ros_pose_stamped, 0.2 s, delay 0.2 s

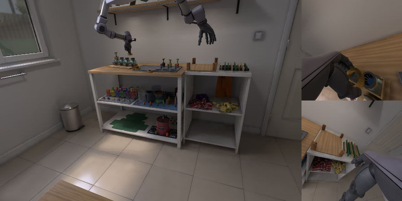R 353 -516 1130, 0 0 -100, 100 0 0, 96, tips 15 -12 123, 26 105 124, 5 106 125, -16 106 122, -40 102 103. L 272 434 1022, -1 0 -100, -44 -90 1, 52, tips 15 -9 125, 23 -76 126, 5 -76 125, -12 -43 56, -28 -40 51. Base. Camera -730 -1275 1206, 55 75 -37, 79 -61 -6
right_pose: {position: {x: 0.3531, y: -0.5160, z: 1.1305}, orientation: {x: -0.707, y: -0.707, z: 0.000, w: 0.001}}
right_gripper: {position: 0.0960}
right_thumb: {thumb_x: 0.0150, thumb_y: -0.0121, thumb_z: 0.1231}
right_index: {index_x: 0.0259, index_y: 0.1054, index_z: 0.1244}
right_middle: {middle_x: 0.0050, middle_y: 0.1063, middle_z: 0.1253}
right_ring: {ring_x: -0.0161, ring_y: 0.1062, ring_z: 0.1217}
right_little: {little_x: -0.0397, little_y: 0.1020, little_z: 0.1032}
left_pose: {position: {x: 0.2725, y: 0.4339, z: 1.0221}, orientation: {x: 0.974, y: -0.228, z: -0.002, w: 0.002}}
left_gripper: {position: 0.0519}
left_thumb: {thumb_x: 0.0149, thumb_y: -0.0091, thumb_z: 0.1247}
left_index: {index_x: 0.0231, index_y: -0.0759, index_z: 0.1256}
left_middle: {middle_x: 0.0050, middle_y: -0.0761, middle_z: 0.1252}
left_ring: {ring_x: -0.0118, ring_y: -0.0429, ring_z: 0.0557}
left_little: {little_x: -0.0277, little_y: -0.0402, little_z: 0.0508}
base: {forward: 0.0000, left: 0.0000, turn_left: 0.000}

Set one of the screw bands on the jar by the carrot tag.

right_pose: {position: {x: 0.3537, y: -0.5170, z: 1.1310}, orientation: {x: -0.707, y: -0.707, z: 0.000, w: 0.000}}
left_pose: {position: {x: 0.2731, y: 0.4328, z: 1.0220}, orientation: {x: 0.974, y: -0.228, z: -0.001, w: 0.003}}
left_gripper: {position: 0.0371}
left_thumb: {thumb_x: 0.0158, thumb_y: -0.0286, thumb_z: 0.1233}
left_index: {index_x: 0.0222, index_y: -0.0662, index_z: 0.1242}
left_middle: {middle_x: 0.0050, middle_y: -0.0664, middle_z: 0.1234}
left_ring: {ring_x: -0.0116, ring_y: -0.0421, ring_z: 0.0564}
left_little: {little_x: -0.0275, little_y: -0.0402, little_z: 0.0508}
base: {forward: -0.0465, left: 0.0864, turn_left: -0.009}
